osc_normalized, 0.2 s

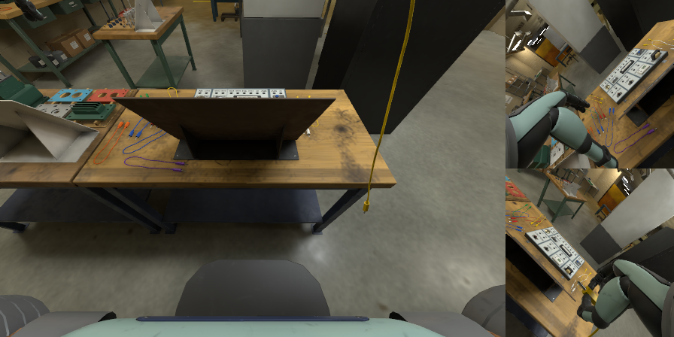R 399 -126 543, 0 1 -100, 100 1 0, 3, tips 14 27 90, 16 48 90, 5 38 53. L 433 357 494, 0 0 -100, -100 0 0, 81, tips 13 10 103, 18 -89 104, 3 -90 105. Base. Head 0 49. Camera 119 1 569, 58 0 -81, 0 -100 0

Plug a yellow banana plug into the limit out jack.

[0.001, -0.002, 0.003, 0.000, 0.000, 0.000, 0.99, 0.000, 0.000, 0.000, 0.000, 0.000, 0.000, 0.000, 0.000, 0.000, 0.000, 0.000, 0.000, 0.000, 0.000, 0.000, -1.00, 0.000, 0.000, 0.000, 0.000, 0.000, 0.000, 0.000, 0.000, 0.000, 0.000, 0.000, 0.000, 0.000, 0.000]
